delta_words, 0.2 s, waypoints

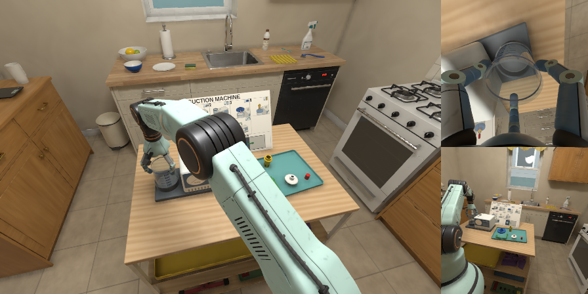R -232 579 524, 1 100 -1, -82 1 58, 84, tips 0 -52 147, 43 23 147, -43 23 147. Base. Camera 705, 0 67 74, 100 0 0

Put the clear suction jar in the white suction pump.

R down 2 tipaway 0 open 6t500496500i504502500m496502500 B500500500
